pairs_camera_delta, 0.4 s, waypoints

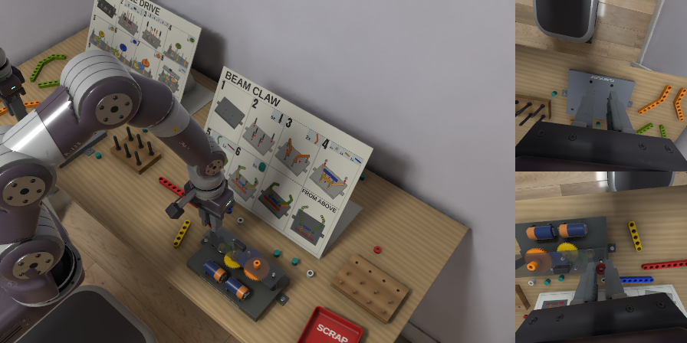R -101 111 1086, -1 63 78, -83 -44 34, 17. L -606 -149 1242, 0 63 77, -77 -49 40, 23. Base. Camera 1029, 0 -63 -78

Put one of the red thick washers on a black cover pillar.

R: position x=+1 y=+4 z=+4 rotation rx=-0.1 ry=+0.2 rz=-0.2 grip=-16 | L: position x=+0 y=+0 z=+0 | base forward=+0 left=+0 turn_left=+0.0
